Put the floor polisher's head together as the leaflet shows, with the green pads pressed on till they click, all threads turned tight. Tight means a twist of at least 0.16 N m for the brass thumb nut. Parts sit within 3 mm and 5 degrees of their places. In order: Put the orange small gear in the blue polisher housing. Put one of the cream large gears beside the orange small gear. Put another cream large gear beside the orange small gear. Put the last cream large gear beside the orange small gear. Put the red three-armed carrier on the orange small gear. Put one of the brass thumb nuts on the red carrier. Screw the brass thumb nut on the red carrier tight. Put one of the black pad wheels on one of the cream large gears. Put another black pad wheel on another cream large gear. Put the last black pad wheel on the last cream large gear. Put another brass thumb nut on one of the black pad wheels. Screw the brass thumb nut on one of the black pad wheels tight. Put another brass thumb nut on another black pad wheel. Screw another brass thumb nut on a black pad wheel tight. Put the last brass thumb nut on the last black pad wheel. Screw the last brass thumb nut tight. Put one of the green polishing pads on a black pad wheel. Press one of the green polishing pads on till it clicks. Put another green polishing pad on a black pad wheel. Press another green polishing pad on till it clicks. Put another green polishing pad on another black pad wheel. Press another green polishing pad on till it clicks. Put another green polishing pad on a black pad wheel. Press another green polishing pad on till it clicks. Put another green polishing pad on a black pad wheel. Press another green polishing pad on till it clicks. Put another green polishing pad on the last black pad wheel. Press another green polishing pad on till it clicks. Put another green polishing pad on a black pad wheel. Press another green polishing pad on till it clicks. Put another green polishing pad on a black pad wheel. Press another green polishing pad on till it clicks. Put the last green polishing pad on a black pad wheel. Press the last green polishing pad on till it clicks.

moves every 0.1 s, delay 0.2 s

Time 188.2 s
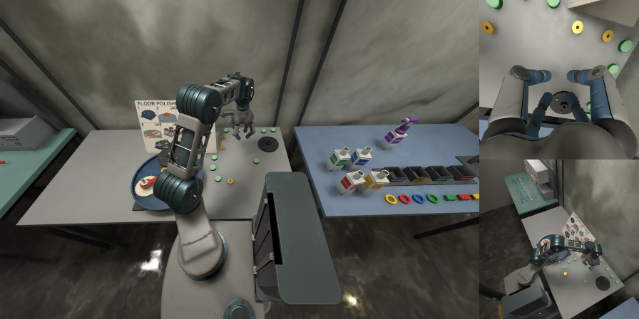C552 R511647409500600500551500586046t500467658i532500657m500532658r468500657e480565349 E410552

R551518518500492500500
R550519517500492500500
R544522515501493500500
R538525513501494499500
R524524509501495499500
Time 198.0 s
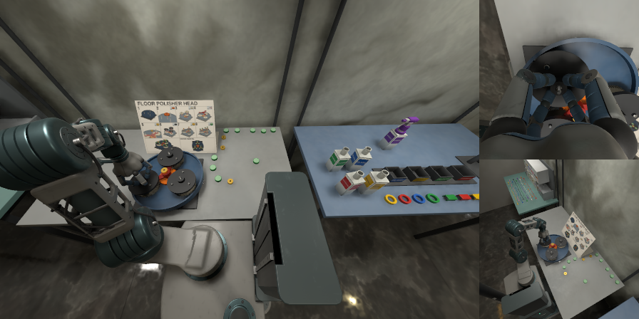C552 R391654342500600500568500573028t500477657i523500658m500523658r476500658e420548290 E410552

Rt500492501i509500500m500509500r492500500
Rt500496501m500505500r495500500
R500498500i502500501
R500490500
R501481500500499500500
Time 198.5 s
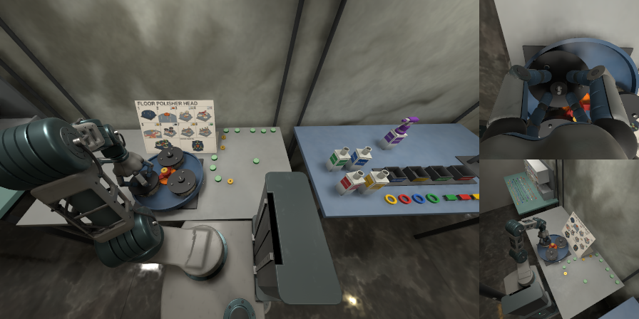C552 R391654342500600500568500573046t500467657i532500657m500533657r467500657e420548290 E410552

R504473501500494500500t500503499i494500498m500495499r506500499
R509470502500488500500t500499500i499500499m500501500r500500501
R522473503500479500500t500504499i493500498m500495498r505500498
R535480505500472500500t500499501i502500501m500501501r499500501e513497486
R543487506500468500500
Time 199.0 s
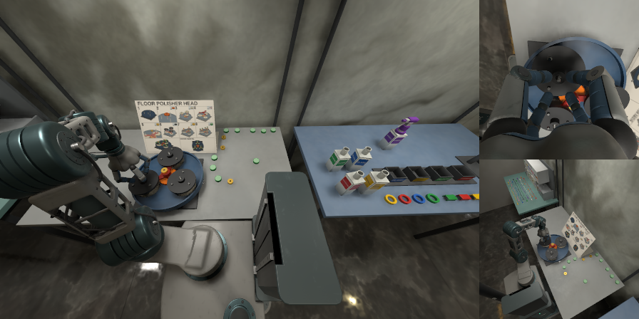C552 R394642342500600501558500582043t500469657i530500657m500531657r469500657e426546284 E410552

R546493506500466499500r498500501
R548499507500466499500
R548503507499466499500
R547507506499466499500
R546510506500466499500
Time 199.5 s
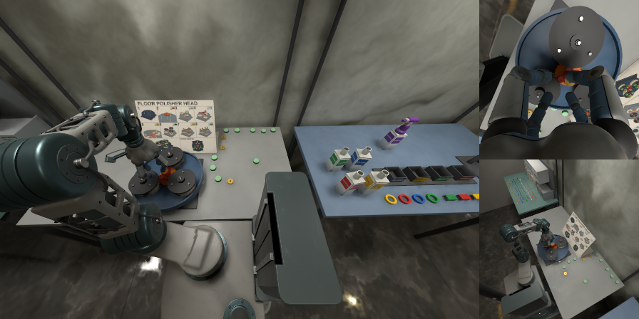C552 R417637345499600501502499600044t500468658i531500658m500532658r469500658e432546279 E410552

R546512506500466500500
R545514506500466500500
R545516507500466499500
R545517506500466499500
R544517506500466499500e506499525
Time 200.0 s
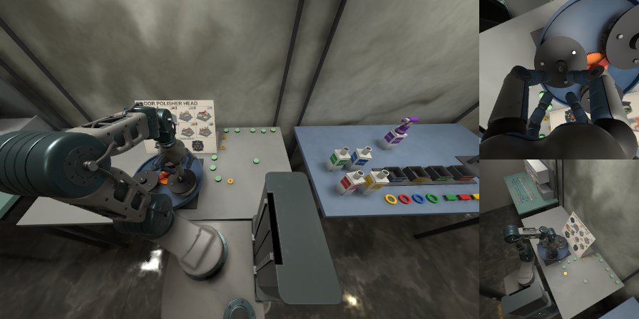C552 R442644348499600500443499582044t500468658i531500658m500532658r469500658e435546286 E410552

R544518506500466499500e508500528
R543519505501466499500
R544519506501466499500
R543519506500466499500
R542521506500466499500
